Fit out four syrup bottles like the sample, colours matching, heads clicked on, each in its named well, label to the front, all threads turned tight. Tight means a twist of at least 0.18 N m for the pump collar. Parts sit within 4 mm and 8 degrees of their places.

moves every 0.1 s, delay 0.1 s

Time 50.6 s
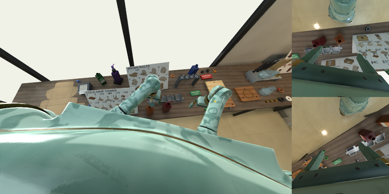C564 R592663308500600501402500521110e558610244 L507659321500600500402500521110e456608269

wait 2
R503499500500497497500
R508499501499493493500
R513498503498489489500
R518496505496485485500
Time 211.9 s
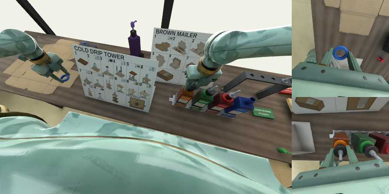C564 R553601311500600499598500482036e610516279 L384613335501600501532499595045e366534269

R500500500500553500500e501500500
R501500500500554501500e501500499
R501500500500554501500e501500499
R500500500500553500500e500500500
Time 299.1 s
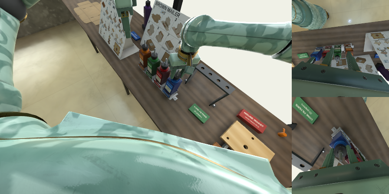C564 R538601327501600499400500495036e598533290 L480560352501600501471500596040e417524322

R500500500500551500500
R500500500500552500500
R500500499500552500500
R500500499500551500500e497488500
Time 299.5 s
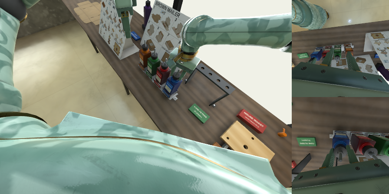C564 R538601327500600499434501575036e596525290 L480560352502600501471500596040e417524322

R500500499500552500500
R500500500500540500500
R500500499500519500500
hold
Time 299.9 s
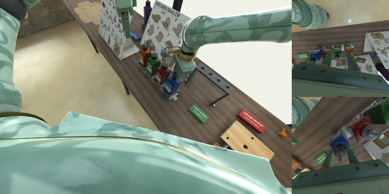C564 R538601328500600499483501599036e595521291 L480561352502600501471500596040e417524322

hold
hold
R500500500500500500512
hold
hold
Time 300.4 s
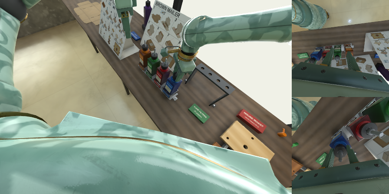C564 R538601327500600499484501599048e595521290 L480561352502600501471500596040e417524322

R499499499
R499499499500488500500
R500499499500467500500
R501500500501453500500
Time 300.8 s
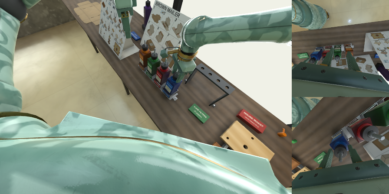C564 R538601327500600499470501595048e595522291 L480561352502600501471500596040e417524322

R500500500501449500500
R500499500500448500500
R500499500500448499500
R500500500500448499500
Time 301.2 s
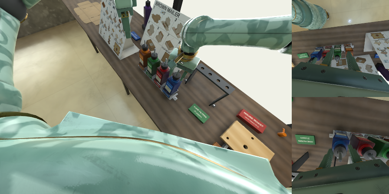C564 R538601327500600499411500546048e597528290 L480561352502600501471500596040e417524322

R500500499500449500500
R500500499500449500500e504518498
R500500500500448500500
R500500500500448500500
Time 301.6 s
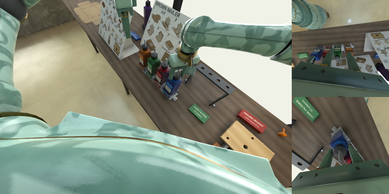C564 R538601327500600500409500460048e598536290 L480561352502600501471500596040e416524322

R500499499500448500500
R500499499500448500500
R500500500500448500500
R500500500500449500500
